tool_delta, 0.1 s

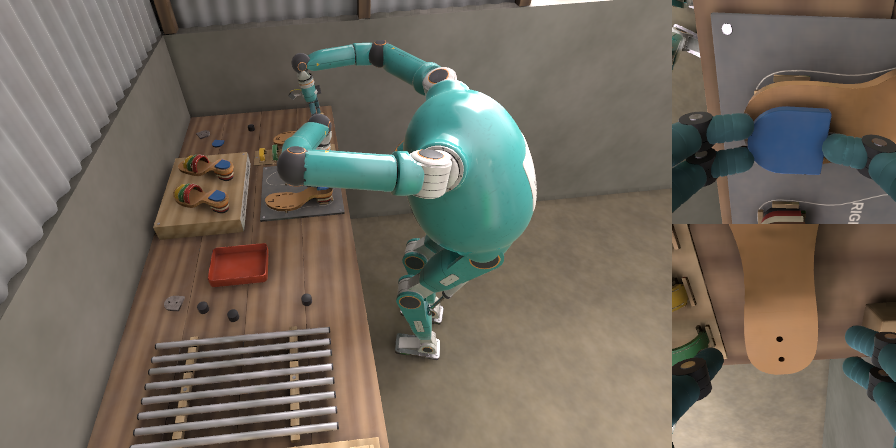R -119 865 1491, 17 99 1, -8 0 100, 82, tips 0 -50 145, 12 48 147, -12 48 146. L -79 886 1070, 0 100 -1, -100 0 -7, 41, tips 0 32 130, 12 -26 130, -12 -26 130. Base. Camera 956, -3 71 71, 100 4 0

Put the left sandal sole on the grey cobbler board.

R500500500500500500501i500500500m500501500 L501499507500500500485t500492497i500508497m500508497 B500500500
